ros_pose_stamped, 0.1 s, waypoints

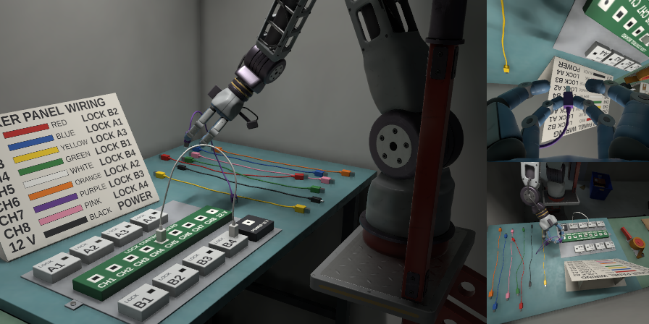R 829 -57 162, 52 43 -74, -51 85 14, 47, tips 18 -31 131, 18 32 130, -18 14 145, -18 -13 145. Base. Camera 50 986 533, 50 -81 -31, -85 -53 1
pose: {position: {x: 0.8287, y: -0.0566, z: 0.1622}, orientation: {x: -0.223, y: 0.906, z: 0.157, w: 0.323}}
gripper: {position: 0.0468}
thumb: {thumb_x: 0.0184, thumb_y: -0.0312, thumb_z: 0.1309}
index: {index_x: 0.0184, index_y: 0.0316, index_z: 0.1302}
middle: {middle_x: -0.0184, middle_y: 0.0136, middle_z: 0.1452}
ring: {ring_x: -0.0184, ring_y: -0.0134, ring_z: 0.1449}
base: {forward: 0.0000, left: 0.0000, turn_left: 0.000}

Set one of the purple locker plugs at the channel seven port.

pose: {position: {x: 0.8178, y: -0.0416, z: 0.1556}, orientation: {x: -0.306, y: 0.890, z: 0.145, w: 0.306}}
gripper: {position: 0.0479}
index: {index_x: 0.0184, index_y: 0.0317, index_z: 0.1299}
middle: {middle_x: -0.0184, middle_y: 0.0009, middle_z: 0.1403}
ring: {ring_x: -0.0184, ring_y: -0.0006, ring_z: 0.1399}
base: {forward: 0.0000, left: -0.0005, turn_left: 0.000}
